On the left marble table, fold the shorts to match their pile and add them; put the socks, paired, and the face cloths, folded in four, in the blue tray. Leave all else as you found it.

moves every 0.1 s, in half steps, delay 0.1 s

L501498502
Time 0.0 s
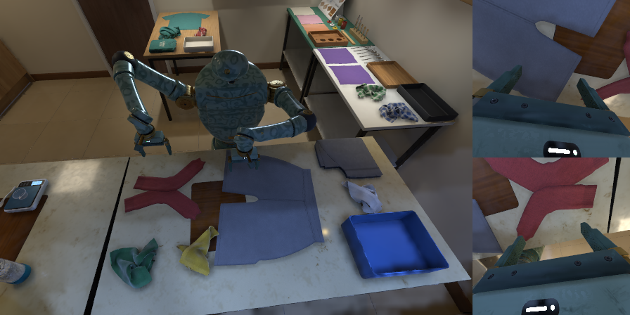C552 R408691410499600500400499491110e381614473 L508705398500600501400500491110e574655426

R506498498 L510496503
R512498493e500504487 L525494506500498500500
R522498486e498508477 L543490510
R530498477e500510467 L561486515500496500500
R537498472e506510461 L576482515500496500500
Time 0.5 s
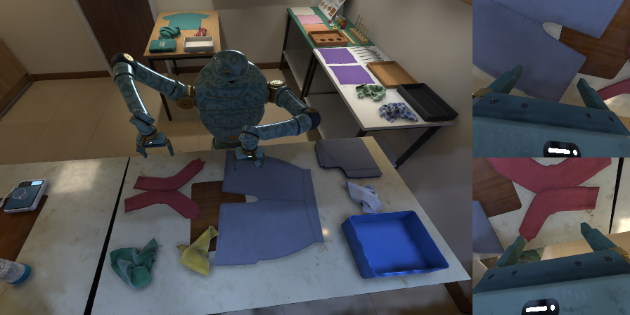C552 R412691408499600500400499490110e381615471 L515703399500600501401500490110e579655428

R542496469e510510457 L586482518500494500500
R543496468e514510455 L590480520500494500500
R543496468e516510455 L593478521500494500500
R542498466499502498500e518510457 L593478521502494499500
R544498465e519510456 L593478521502494499500
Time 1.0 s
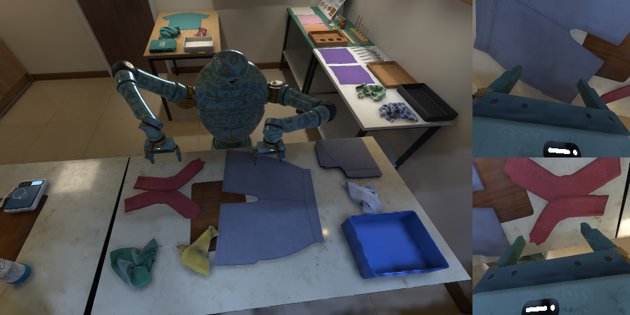C552 R424690398499600501400500491110e385618456 L541698404499600500401499484110e602653441

R545498466e519512456 L593478521
R545496466e522514456 L594480522500496500500
R543496468e523514458 L593480521499494498500
R543498468e524514459 L592480519500494497500
R543498468e527516460 L590478520502494499500
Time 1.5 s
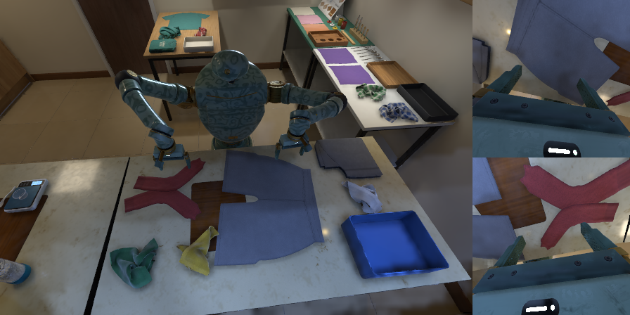C552 R436690389500600501400500491110e392621444 L565692409500600499402500480110e617653458

R544498465e527518460 L593480521502494499500
R542498466e527518462 L587480520500494500500
R537498472e525518466 L579480519500494500500
R529498478e517520472 L565486514
R521498482497502500500e510520477 L548490511
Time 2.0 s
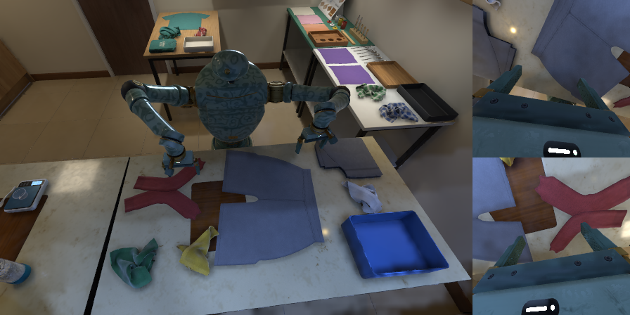C552 R446689381500600501400500491110e398625436 L586688413499600500403499475110e624655470

R512498489e505516484 L529492508500498497500
R505498496e500510493
hold
L500500500500500500500
hold
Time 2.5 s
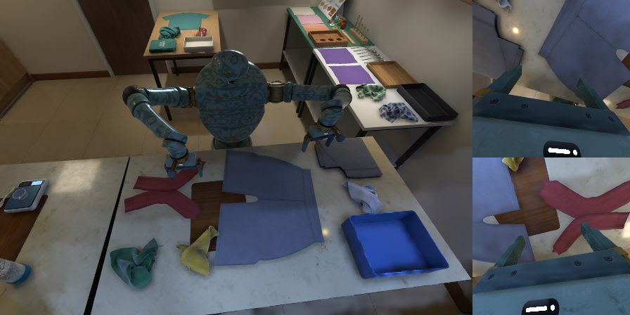C552 R448689379500600500400500491110e399628433 L591687414500600500403500474110e626655473

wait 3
R500498503 L498498501
hold
L500498503
hold
hold
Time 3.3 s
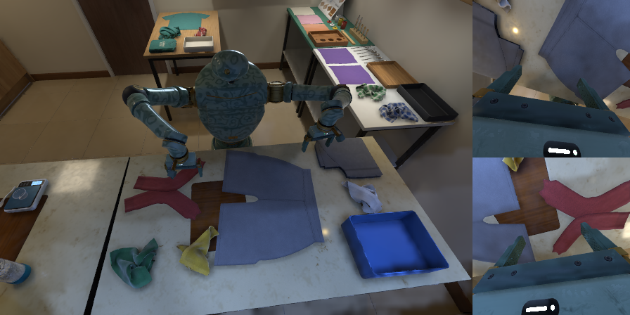C552 R448689379500600500400500491110e399628433 L591687414500600500403500474110e626655473

hold
L497498500
L495498496 B499502500
L494498495 B498503501
L492500493 B497504501
L488500491 B496504502
L484498489 B495506502
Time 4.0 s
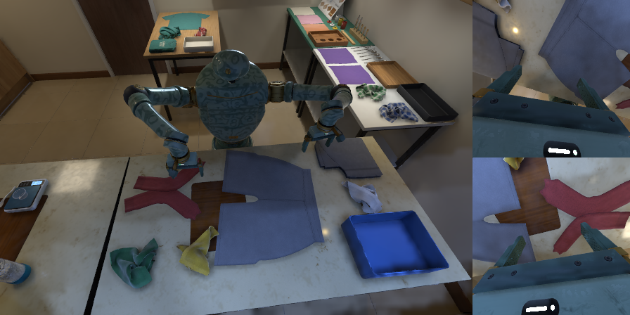C552 R450689380500600500400500491110e401628434 L591687414500600500403500474110e626655473

L483498488 B495507502
L484498485500502500500 B495508502
L480498483 B494508503
L477498482 B493509503
L476498481 B492510503
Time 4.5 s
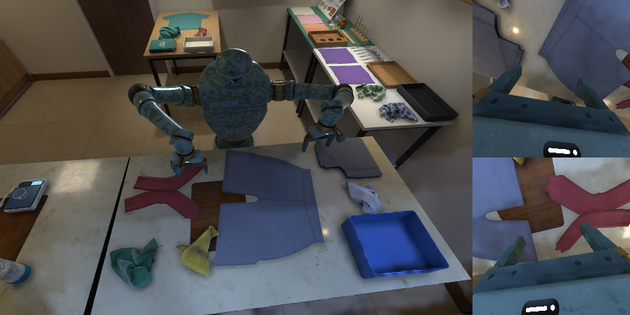C552 R455689383500600500400500490110e406628436 L591687414500600500403500474110e628653472

L476500478498502501500 B491510503
L475500476 B491511504
L470498477500502500500 B491512504
L471498474500502500500 B491512504
L471500474 B490513504
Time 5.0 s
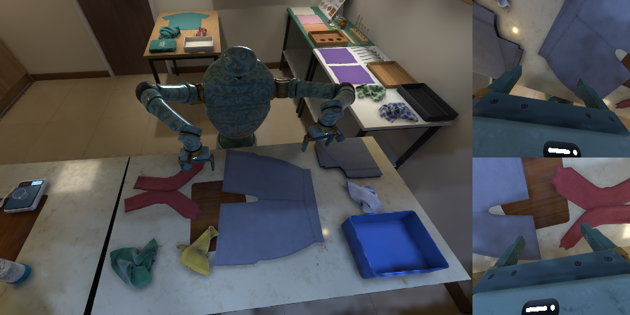C552 R462689388500600500401500489110e412628441 L590687414500600500403500474110e629651472

L468498474 B490513504
L468498474500502500500 B490513504
L467500472 B490513505
L466500471498502501500 B489514505
L468498471497502500500 B489514504
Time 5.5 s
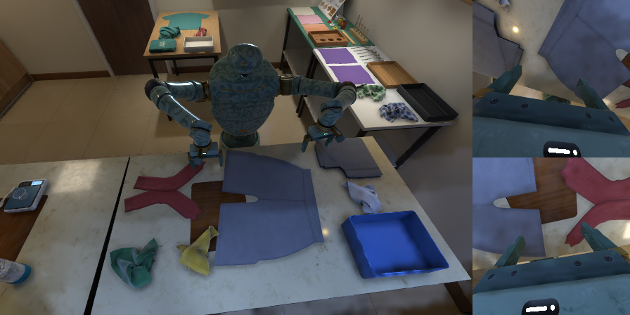C552 R471689393500600500401500487110e420628446 L590687414500600501404500474110e630650472

L470498473 B489514504
L467498472500502500500 B490513504
L468498474 B490513504
L468498474500502500500 B490513504
L471500474 B490512504
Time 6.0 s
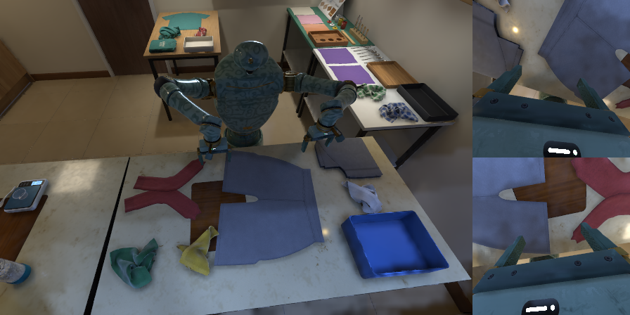C552 R480689399500600500401500486110e428628451 L590687414500600500404500474110e630649472

L472500476498502501500 B491512504
L472498476 B491512504
L473498478 B492511504
L476498481499502498500e474504479 B492510503
L478498481e476504481 B493509503
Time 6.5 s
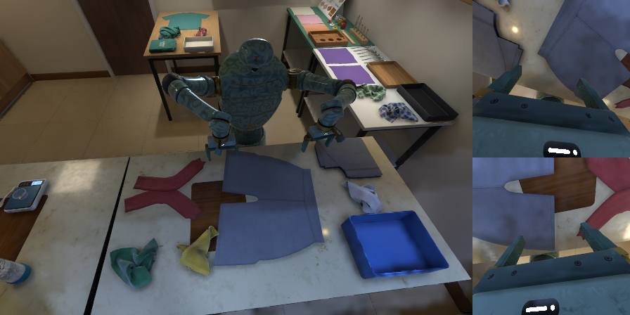C552 R488689405500600500401500484110e435628455 L590687414500600500404500473110e629649473

L480498483500502500500e477502482 B493509503
L481498484e479500486 B494508503
L485500486e483504488 B495507502
L486498488 B495506502
L486498491 B496505501
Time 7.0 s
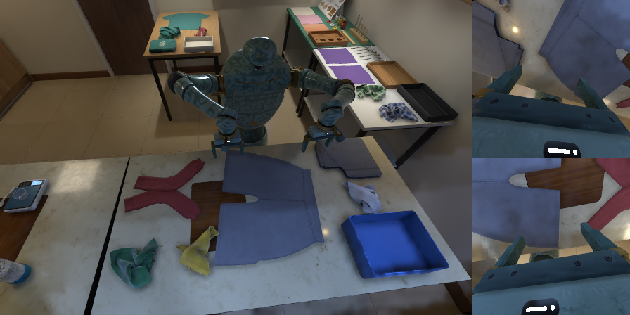C552 R492689408500600500401500483110e439628457 L590687414500600500403500474110e628649474

L490498493 B497504501
L492500493 B498503501
L495500496 B498502501
hold
hold
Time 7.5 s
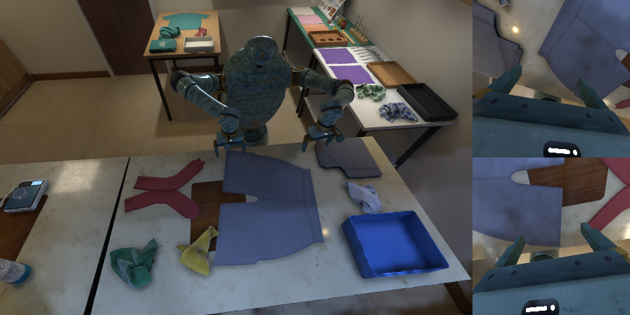C552 R495689410500600500401500483110e441628459 L590687414500600500404500473110e627649474

L498498501500502500500
hold
hold
hold
R498498501
R496494501499502498500
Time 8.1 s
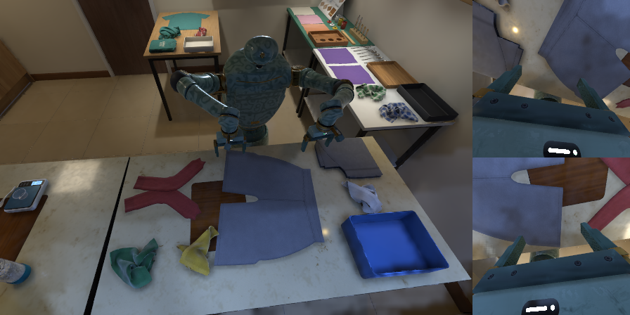C552 R495689410500600500401500483110e441628459 L590687414500600500403500474110e627649474

R489488498496504498500
R480482497495508496500e485488516
R475476496492510493500e478484524
R470470497491512492500e471482532
R463464498489516488500e463484538
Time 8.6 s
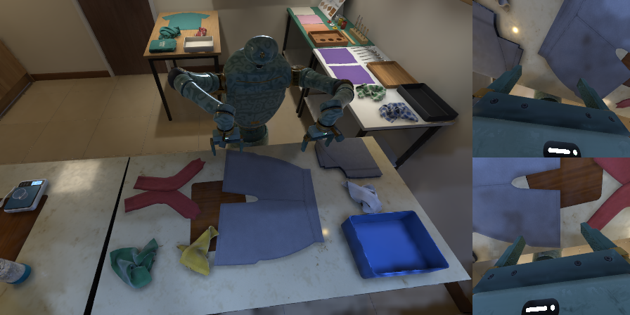C552 R491686409503600496401503488110e437626463 L590687414500600500403500474110e627649474

R459460498489518486500e458484544
R453456500487520482500e453486550
R451454501486520481500e449490555
R450452503485522476500e445496561
R448452507484522472500e442504566
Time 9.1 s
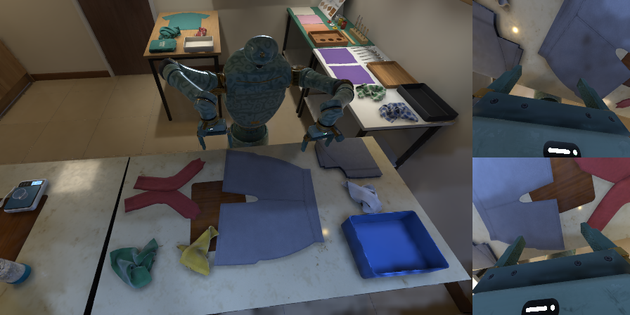C552 R478674408517597481402519506110e423622478 L590687415500600500403500474110e627649474

R446456511484522472500e440512570
R444464515484520472500e440522570
R443476517487516472500e441532569
R440492523489512476500e442544563
R438514527493508480500e443558557
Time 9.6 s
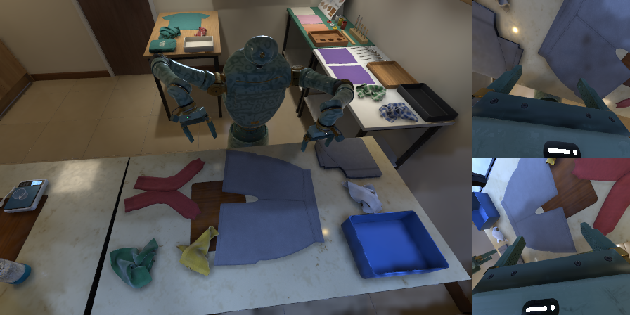C552 R464665411535587464411543517110e410627493 L590687415500600500403500474110e627649474

R442540533496500485500e449568548
R453564537501492492500e458574537
R472580539504484495500e464582522
R494590539506476498500e472584509
R517594540504468499500e479588496
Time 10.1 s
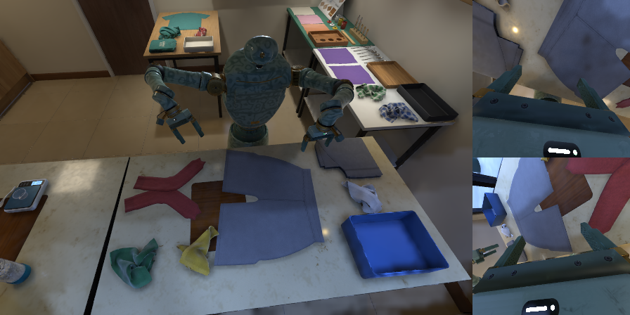C552 R451677419547580463418555514110e397646505 L590687414500600500403500474110e627649474

R542590539504462502500e487590480
R563580538501456502500e496582461
R582572539500450503500
R590560540496446505500e516562438
R592552543494442509500e523548433
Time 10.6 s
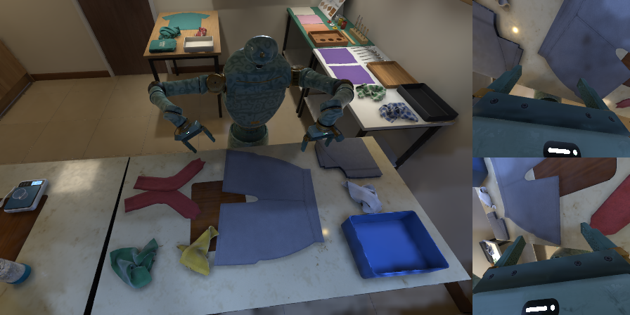C552 R465701430557581486419555480110e395672495 L590687414500600500403500474110e627649474

R592540543488440511500e531532427
R585534544486440515500e533520428
R575530544485442516500e537506430
R562524543484442519500e540494433
R551522542483444520500e542484436
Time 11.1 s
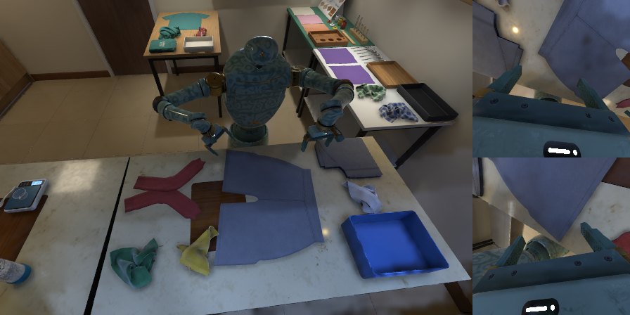C552 R488712441548587506436540434110e404676476 L590687414500600500403500474110e627649474

R538520537484448522500e540474443
R527518532484452525500e539468448
R515514526484456525500e538464457
R506512521484460522500e535460466
R500510517486464521500e536460471
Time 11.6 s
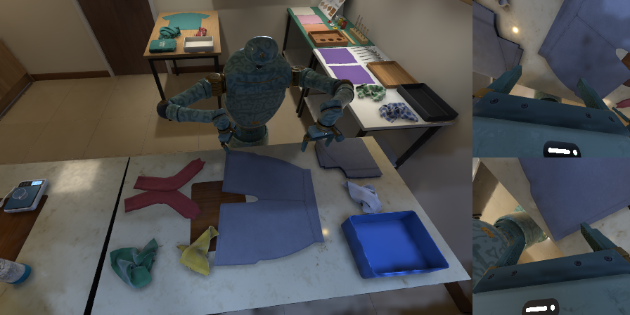C552 R496717449526596510464519409110e413669465 L590687414500600500403500474110e627649474

R496508511487468522500e531462474
R493506508488474521500e529466478
R491504504490480517500e522470486
R490502503492484513500e518474491
R492502503493488510500e512480493
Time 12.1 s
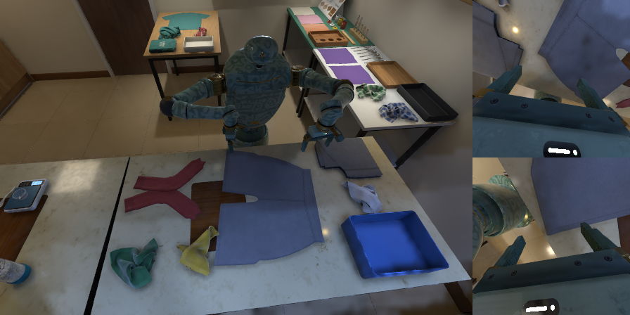C552 R494719451504600503490503401110e421658458 L590687414500600500403500474110e627649474

R494500502495492506500e508488497
R497498500498496504500
hold
hold
hold
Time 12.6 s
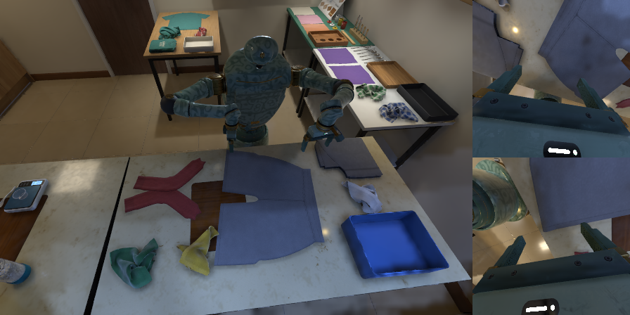C552 R493719451500600500495500400110e423657458 L590687414500600500403500474110e627649474

L501502502500506500500
L501508502500512500495
L501514502500520500500
L501518502500526500497
L501518502500530500500
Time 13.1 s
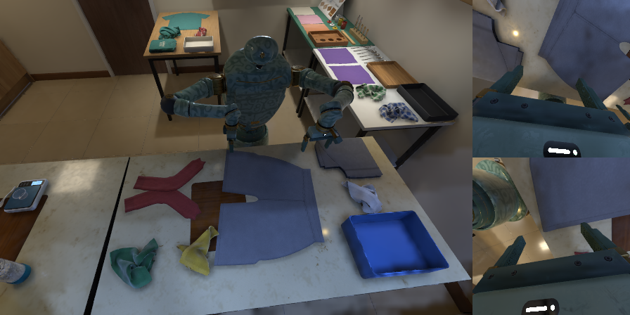C552 R493719451500600500495500400110e423657458 L590689415500600500401500485102e628651474

L502522503500534500496
L502522503499536498500
L504524502500534500496
L503524500500534500500
L503524500500534500496
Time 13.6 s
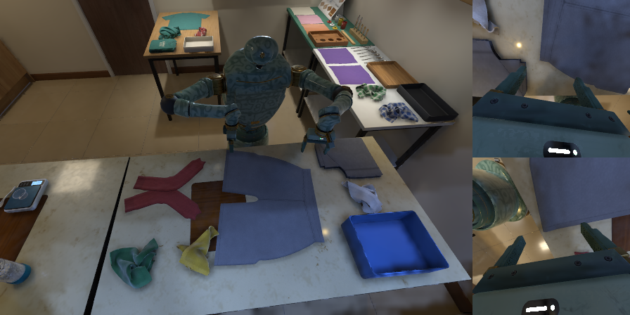C552 R493719451500600500495500400110e423657458 L591696415500600500402500520094e630659473

L502522503500534500500
L502522503500534500496
L502522503500534500500
L501524502499536498496
L501524502499536498500e502534499
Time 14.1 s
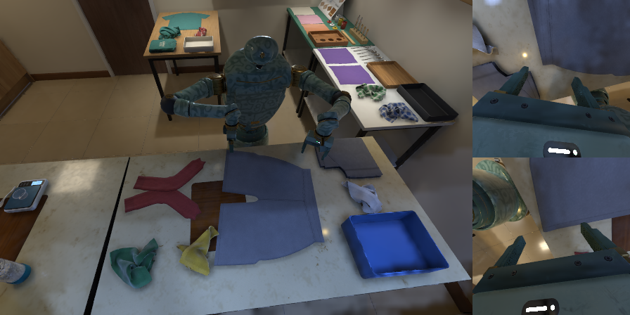C552 R493719451500600500495500400110e423657458 L592702415500600500412500547082e630664473

L504522502500534500497e500536500
L502524503500534500500
L501522502500534500496
R500500503 L501524502500534500500
L503524500500534500496
